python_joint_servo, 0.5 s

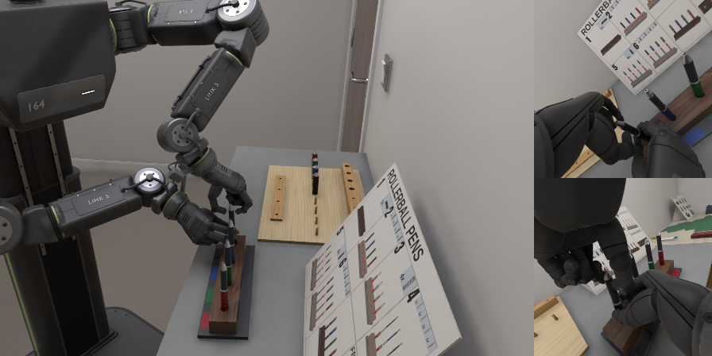R joints 20 7 -69 95 -37 -63 138, 468 122 72, 49 69 -53, 81 -58 0, 7, tips 13 29 105, 20 48 106, 6 50 105, -9 36 47, -18 35 43. L joints 102 19 -133 116 54 -80 141, 466 124 116, 1 5 -100, -83 -56 -4, 9, tips 15 -24 90, 15 -55 91, 5 -36 62, -8 -34 53, -18 -32 49. Torso joints 799. Base. Camera 977 -480 616, -51 73 -46, 81 58 2
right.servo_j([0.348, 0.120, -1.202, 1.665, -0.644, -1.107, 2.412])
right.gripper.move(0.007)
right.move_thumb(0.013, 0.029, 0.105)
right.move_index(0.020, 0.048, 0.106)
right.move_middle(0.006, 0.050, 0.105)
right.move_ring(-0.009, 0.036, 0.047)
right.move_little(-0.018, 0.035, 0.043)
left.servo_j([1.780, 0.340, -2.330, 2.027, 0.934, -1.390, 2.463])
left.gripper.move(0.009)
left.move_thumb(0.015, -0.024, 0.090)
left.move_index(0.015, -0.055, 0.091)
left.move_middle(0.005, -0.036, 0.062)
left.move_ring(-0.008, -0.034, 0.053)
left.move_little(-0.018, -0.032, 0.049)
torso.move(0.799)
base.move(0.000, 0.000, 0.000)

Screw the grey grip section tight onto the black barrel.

right.servo_j([0.347, 0.124, -1.201, 1.672, -0.644, -1.109, 2.411])
right.gripper.move(0.000)
right.move_thumb(0.014, 0.047, 0.098)
right.move_index(0.018, 0.037, 0.101)
right.move_middle(0.005, 0.042, 0.102)
right.move_ring(-0.009, 0.035, 0.047)
left.servo_j([1.792, 0.328, -2.343, 2.023, 0.947, -1.379, 2.465])
left.gripper.move(0.005)
left.move_thumb(0.015, -0.026, 0.090)
left.move_index(0.015, -0.053, 0.091)
left.move_middle(0.005, -0.037, 0.062)
left.move_ring(-0.008, -0.034, 0.055)
left.move_little(-0.017, -0.032, 0.049)
base.move(0.000, 0.000, -0.001)
